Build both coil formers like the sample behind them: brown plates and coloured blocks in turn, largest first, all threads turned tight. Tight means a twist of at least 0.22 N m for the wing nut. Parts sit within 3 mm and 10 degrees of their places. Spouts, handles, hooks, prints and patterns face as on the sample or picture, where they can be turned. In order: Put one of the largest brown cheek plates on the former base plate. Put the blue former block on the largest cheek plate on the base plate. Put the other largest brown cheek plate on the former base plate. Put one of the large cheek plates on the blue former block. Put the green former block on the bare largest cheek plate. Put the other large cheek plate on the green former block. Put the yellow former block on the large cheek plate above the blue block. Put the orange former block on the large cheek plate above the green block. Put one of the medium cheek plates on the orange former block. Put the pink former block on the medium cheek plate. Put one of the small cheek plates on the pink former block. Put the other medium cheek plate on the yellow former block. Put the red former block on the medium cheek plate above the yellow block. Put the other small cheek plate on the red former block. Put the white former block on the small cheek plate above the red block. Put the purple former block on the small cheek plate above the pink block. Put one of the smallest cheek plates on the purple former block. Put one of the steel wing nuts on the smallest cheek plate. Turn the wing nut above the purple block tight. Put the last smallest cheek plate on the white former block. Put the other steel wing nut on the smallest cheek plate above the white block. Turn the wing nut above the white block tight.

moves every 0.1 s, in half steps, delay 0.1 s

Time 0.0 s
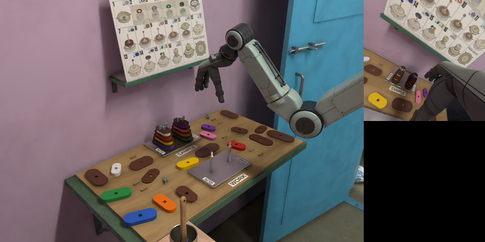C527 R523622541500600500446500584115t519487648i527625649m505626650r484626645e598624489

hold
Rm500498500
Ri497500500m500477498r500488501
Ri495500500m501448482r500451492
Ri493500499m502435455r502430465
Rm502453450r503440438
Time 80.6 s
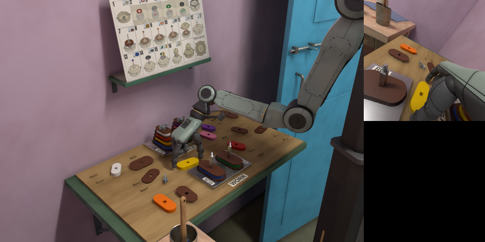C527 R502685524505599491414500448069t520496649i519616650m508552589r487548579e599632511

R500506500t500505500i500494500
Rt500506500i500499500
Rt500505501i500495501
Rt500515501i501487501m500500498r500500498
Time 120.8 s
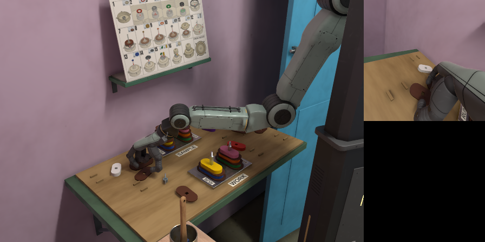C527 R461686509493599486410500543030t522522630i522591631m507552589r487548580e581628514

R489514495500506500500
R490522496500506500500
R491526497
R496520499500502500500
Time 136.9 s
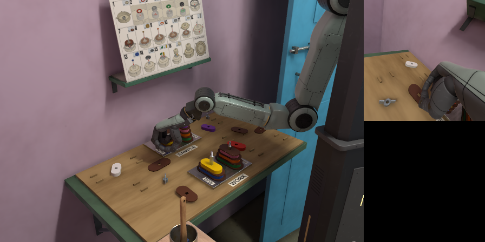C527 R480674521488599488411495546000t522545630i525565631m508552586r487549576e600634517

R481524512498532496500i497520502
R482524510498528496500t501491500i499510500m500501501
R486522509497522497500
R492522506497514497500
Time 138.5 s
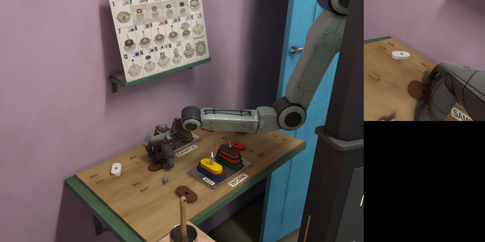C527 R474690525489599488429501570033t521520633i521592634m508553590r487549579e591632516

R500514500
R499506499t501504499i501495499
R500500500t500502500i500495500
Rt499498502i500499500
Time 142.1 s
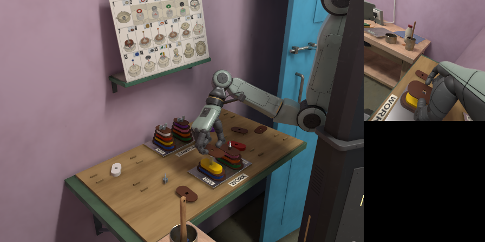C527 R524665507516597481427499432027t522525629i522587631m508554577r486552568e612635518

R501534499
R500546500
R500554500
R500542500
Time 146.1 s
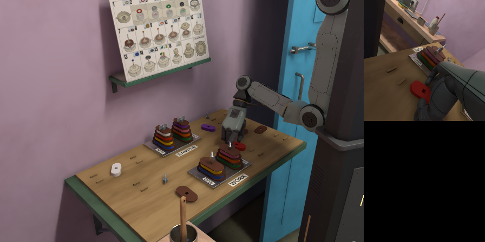C527 R553690556500600500446500416027t522525629i522588630m508553590r487548580e617635517

R500506500t501504500i501495500
Ri501495500
Rt500497500i500498500
Rt500502498i500496498m500500498r500500499
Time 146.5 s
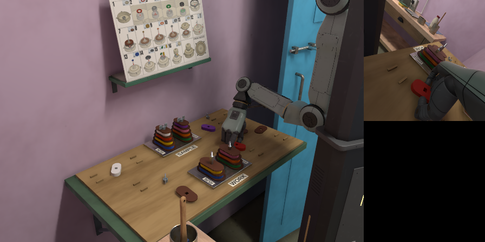C527 R553691556500600500446500416020t522529629i523583631m508553590r487548580e617635517

Rt500508497i501492496m500499496r500500496
Rt501513496i502489495
R500498500m500500496r500500496
R500482500t501513497i502487496m500500496r500500497
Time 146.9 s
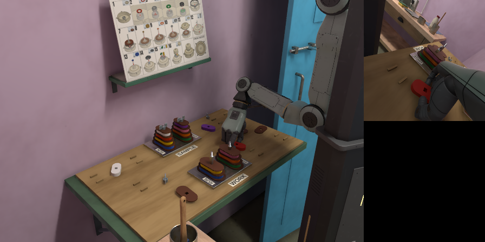C527 R553691556500600500446500416018t522529628i523581630m508552586r487548576e617635517

R500462497m500500496r500500497
R494440489500502500500m500500496r500500497
R484424476500504500500m500500496r500501497
R473422458500506500500
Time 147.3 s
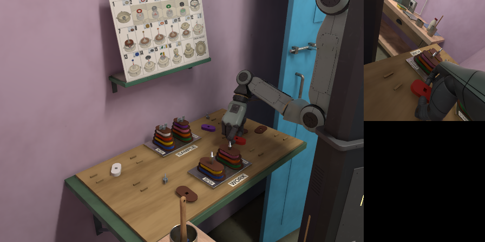C527 R552681554500600500445500417018t522530629i523581631m508552581r487548572e617635516

R464428442499508499500t501513495m500500497r500501497
R456440428497512500500
R450452419499514501500m500501498r500501497
R447464417499514501500
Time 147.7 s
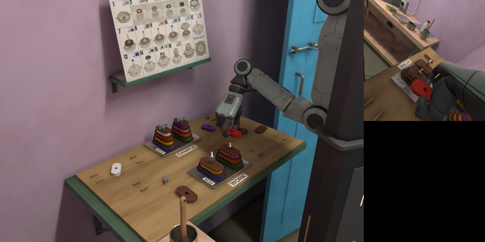C527 R543666541501600501439501421018t523530629i523581631m508552577r487550569e619635515

R447472414497514500500m500502498r500502499
R445480412497514500500
R444486414497514503500
R450492419497512503500
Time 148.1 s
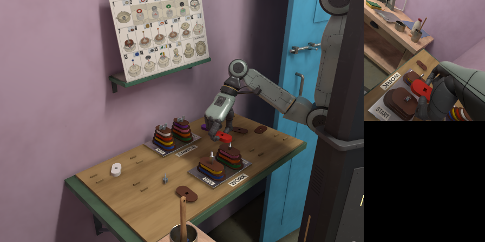C527 R532660522502600501431502428019t523530629i523581631m508554575r487552568e621635515

R457500429497512503500
R469510451
R481516471499504501500
R490512488
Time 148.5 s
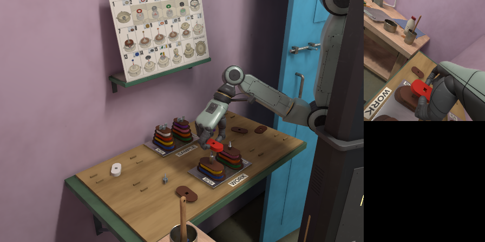C527 R523661509501600500426501433019t523530629i523581631m508555575r487552568e620635516

hold
hold
hold
R500508500499500501500
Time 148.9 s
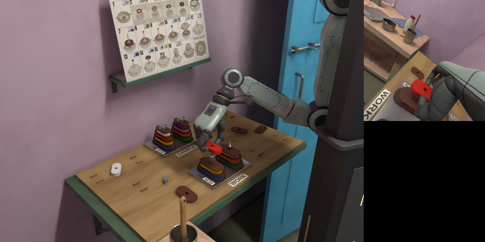C527 R523662508501600500425501433019t523530629i523581631m508555575r487552568e620635516

R500514500497498500500
R501518501
R500520503
R500526500
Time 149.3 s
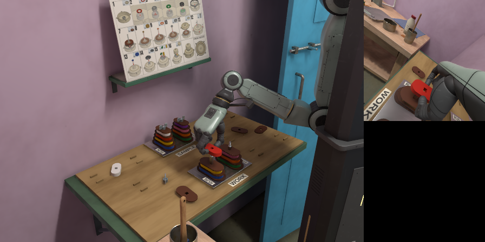C527 R523665508501600499426500433019t523530629i523581631m508555575r487552568e621635516

R501532499
R500542500
R500548500
R500536500
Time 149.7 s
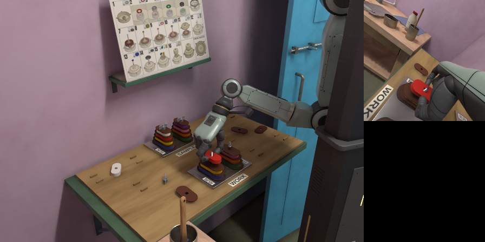C527 R523672508501600499426500433019t523530629i523581631m508555575r487552568e623635515

R500520500
R500510500
R500504500t500509497i502490496
Rt500503499i501496499
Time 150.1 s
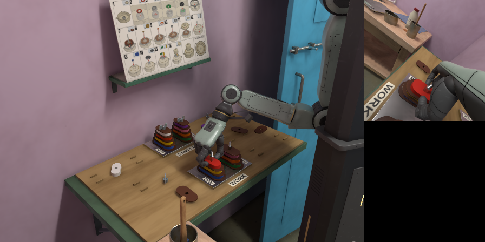C527 R523678508501600499426500433019t523530629i523581631m508555575r487552568e624635515

R500496500t500499500i500501500
hold
Rt500499500
Rt500499500i500501500
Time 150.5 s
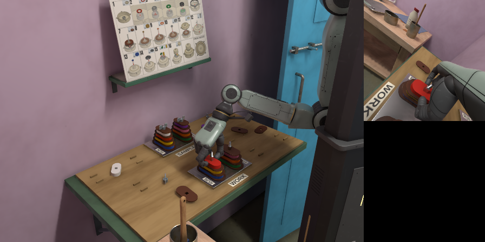C527 R523678508501600499426500433021t523529629i523583631m508555575r487552568e624635515

Rt500496500i499503500
Rt500495499i499505499
Rm500500501r500500501
R500498500t500499500i500501500m500499506r500498505
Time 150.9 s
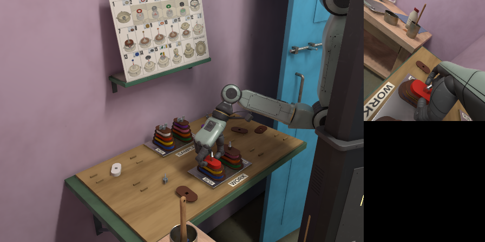C527 R523678508501600499426500433026t522525629i522586631m508555575r487552568e624635515

R500484500t499498502i499503501m500498509r500499506
R501468499t499499501m500498509r500499506
R500450500i500502500m500500507r500499506
R499438499m500500505r500498505
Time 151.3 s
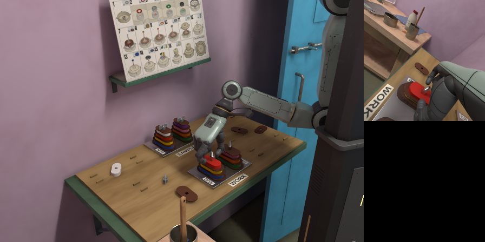C527 R523673508501600499426500433030t522522630i522590631m508552585r487550574e623635515

R491442489499502499500r500499504
R481458476497502497500m500500502
R469482460496502496500r500500501
R457504443493504496500
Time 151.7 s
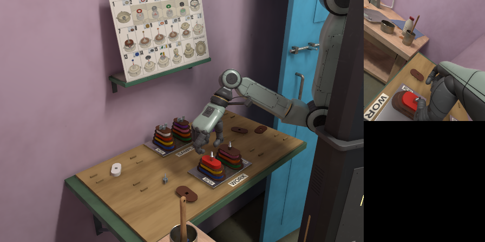C527 R520662504502600497425499434030t522523629i522590631m508552589r487549579e618635516

R450524433491504495500
R447538431491504495500
R447546434490504496500
R452550438491504497500
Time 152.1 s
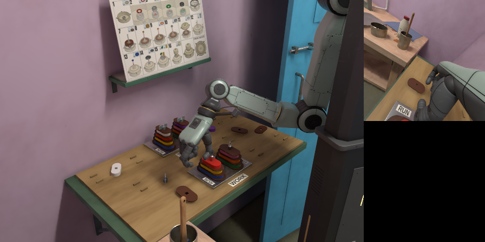C527 R509668489506599492423500436030t522523629i522590631m508553589r487549579e609635517

R460552446493504499500
R469550460493504499500
R481542476
R491532489
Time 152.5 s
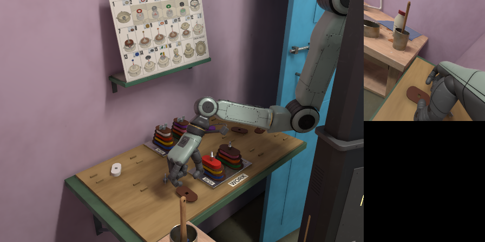C527 R501678479509599487422499438030t522523629i522590631m508553589r487549579e602634515

R500518497
R501506501499500501500
hold
hold
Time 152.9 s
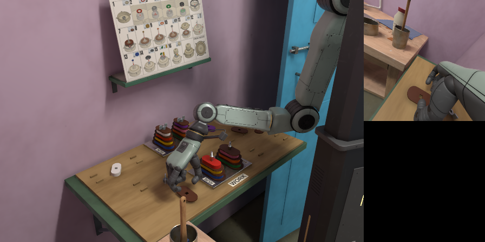C527 R500682478508599486422498438030t522523629i522590631m508553589r487549579e602634515

R500514500
R500526500
R501532501
R501532501
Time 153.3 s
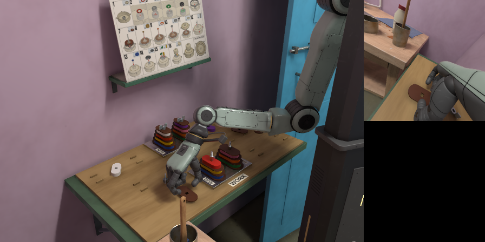C527 R500685478508599486422498438030t522523629i522590631m508553589r487549579e602634515

R500524500
R500514500t500501499i500498499
R500508500t501504499i501495499
hold
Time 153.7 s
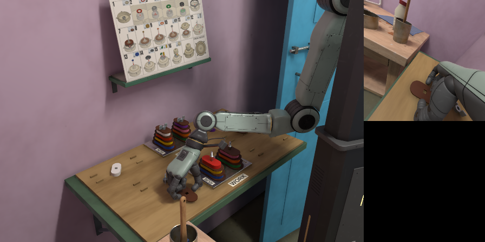C527 R500690478508599486422498438029t522523629i522589630m508553589r487549579e602634515

R500498500i501495500
R500494500i500498500
R500494500t500507498i500494498m500500497r500500497
Rt500512497i501489496m500500496r500500496
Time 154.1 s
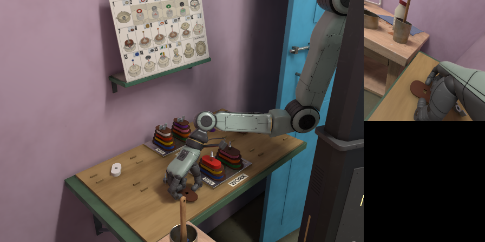C527 R500690478508599486422498438025t522525629i523585630m508553589r487549579e602634515

Rt501512497
Rt501513497i502487495m500500496r500500497
R500496500i502486495m500500496r500500497
R500482500m500500496r500500497
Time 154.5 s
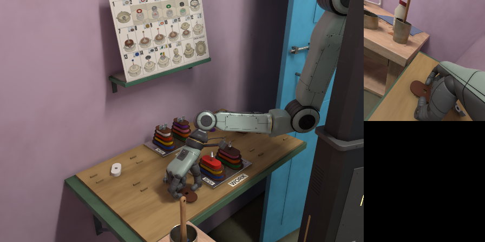C527 R500690478508599486422498438022t523528628i522585631m508553584r487549575e602634515

R503462503m500500496r500500497
R510438512m500500496r500501497
R521422525
R535422544501496499500t500513496m500500497r500501497
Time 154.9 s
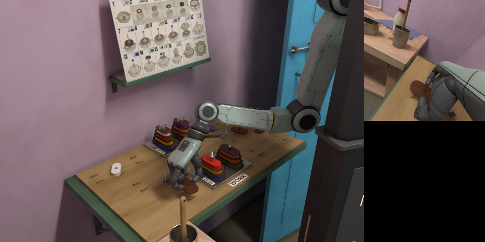C527 R502679480508599486422497438022t523528629i522585631m508553579r487549571e603634515

R548432559501494499500
R557446571500494497500m500501498r500501498
R562460577500494497500
R559474575501494499500r499502499
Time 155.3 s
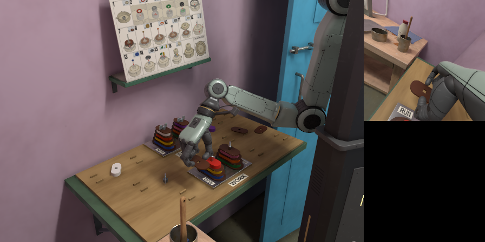C527 R511666491508599487423497436022t523528629i522586631m508553577r487550568e609635517

R551484565503496497500
R538494550503496497500
R525502532
R512504517
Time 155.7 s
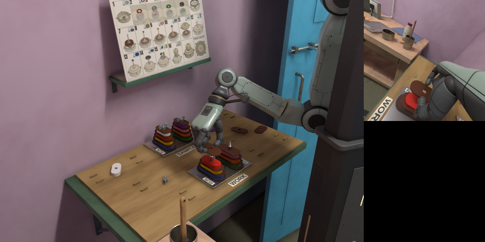C527 R523662506508599488426498433022t523528628i522586631m508554576r486552567e615635517

hold
hold
hold
R501504501497498503500t499512497i503485494
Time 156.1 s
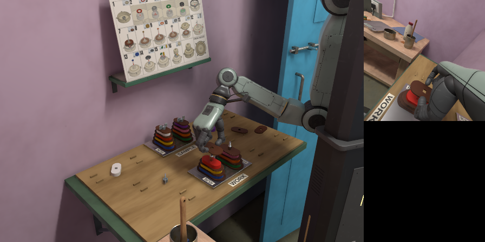C527 R523663507509599488426499433022t523528628i522586631m508554576r486552567e616635517

R501506501495498509500
R501508501492498512500
R504510501493496510500
R501514501497498506500
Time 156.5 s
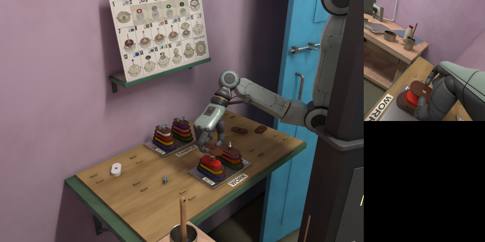C527 R524664507503599484427491432023t522528629i523586631m508554576r486552567e618635516

R500518500
R500526500
R500532500
R500532500
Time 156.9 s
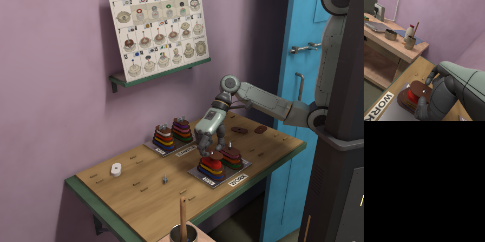C527 R523669507502599483428490432023t522528629i523586631m508554576r486552567e620635516

R500530500
R500522500
R500514500t500509497i502489495
R500504500499500501500t500503499i501496498
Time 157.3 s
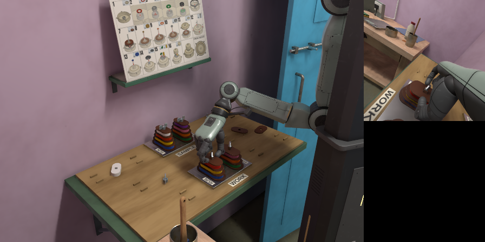C527 R524675507502599483428490431023t522528629i523586631m508554576r486552567e621635515

R500496500t500499500i500501500
hold
Rt500499500
Rt500499500i500502500
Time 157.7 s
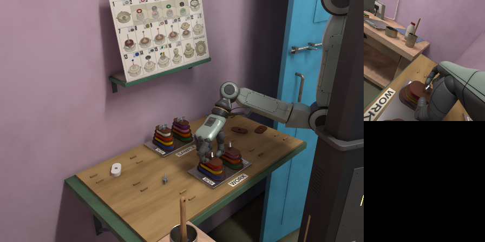C527 R523675507501598482428489432024t522527629i523586631m508554576r486552567e622635515

R500500500t499496500i499504500m500499502r500499502
Rt499496501m500499507r500498506
Rm500498509
R500496500t501502499i500499499m500500511r501498510
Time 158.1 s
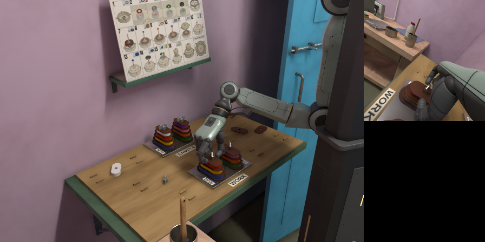C527 R523675507501598482428489432029t522523629i522590631m508553580r486550571e622635515

R500480500t500501500i500499500
R493464502500502500500t500505499i500495499m500501502r500499503
R472450504503506500500t500501500i500498500m500500501r500500502
R449446504503512500500t500504499i500496499r500499500
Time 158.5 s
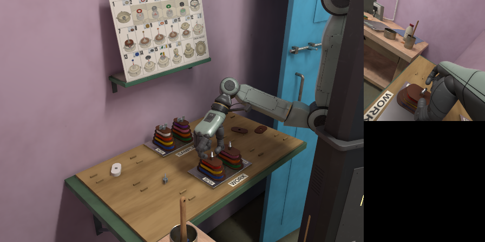C527 R522669508501598483427489433025t522526629i522587630m508553588r486549578e621635515

R421460505504518498500t500499500i500501500r500500501
R401480508506522500500i500501500
R391498510506524500500
R390508512506524500500
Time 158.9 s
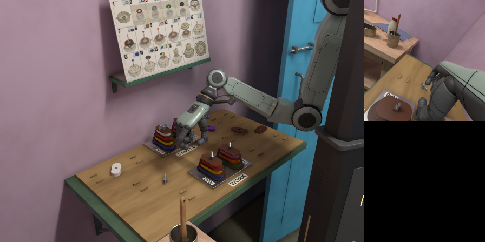C527 R504662509500599486418492443025t522526629i522587630m508552589r486548579e607635519

R391516510507524501500
R393522511507524501500
R393526511507524501500
R393528511507526501500
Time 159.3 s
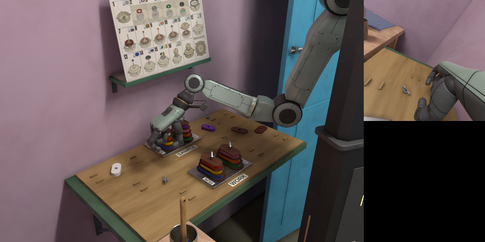C527 R479666512499600491409496459025t522525629i522587630m508552589r486549579e590631521

R394532510507526501500
R397534510507524501500
R404532508507522501500
R410530508504520501500
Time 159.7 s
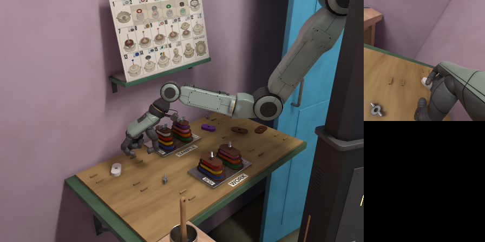C527 R456673514500600496403499476025t522525629i522587630m508552589r486549579e572624521

R421530508504518501500
R431530509504516501500
R441528507504514501500
R453526506504512501500
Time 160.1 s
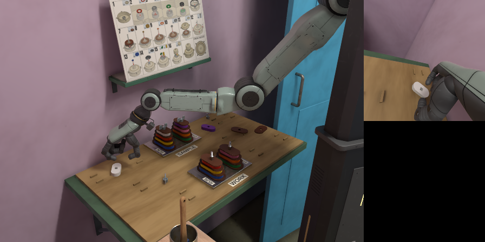C527 R439679516500600498401500489025t522525629i522587630m508552589r486549579e556614520

R468524502504508501500
R484516502
hold
hold
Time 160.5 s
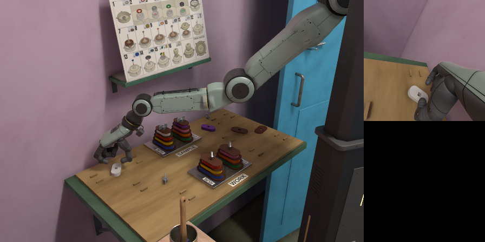C527 R433683517500600500400500493025t522525629i522587630m508552589r486549579e546606520

hold
R501512501
R501526501
R501534501
